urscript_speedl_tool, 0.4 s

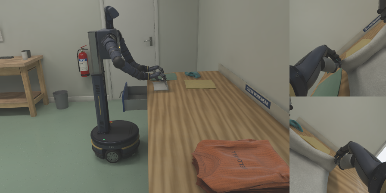R 148 602 2059, 73 68 1, 68 -73 8, 0, tips 16 43 122, 20 58 125, 4 56 125, -13 52 122, -28 54 109. L 143 602 2285, 73 68 0, -68 72 13, 0, tips 17 -45 122, 20 -60 126, 4 -56 124, -13 -53 121, -28 -55 109. Base. Camera 1490, -2 34 94, 100 4 0

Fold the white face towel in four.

speedl(in_tool([0.000, -0.003, -0.001, 0.00, 0.00, 0.00]), a=5) # right
rq_move(255) # right
set_thumb([0.001, 0.005, 0.000]) # right
set_index([-0.001, -0.003, -0.001]) # right
set_middle([-0.002, -0.004, 0.001]) # right
set_ring([0.000, -0.002, 0.000]) # right
set_little([0.000, 0.000, 0.000]) # right
speedl(in_tool([0.000, 0.005, -0.002, 0.01, -0.01, 0.01]), a=5) # left
rq_move(255) # left
set_thumb([0.000, 0.000, 0.000]) # left
set_index([0.000, 0.000, 0.000]) # left
set_middle([0.000, 0.000, 0.000]) # left
set_ring([0.000, 0.000, 0.000]) # left
set_little([0.000, 0.000, 0.000]) # left
set_base([0.000, 0.000, 0.000])
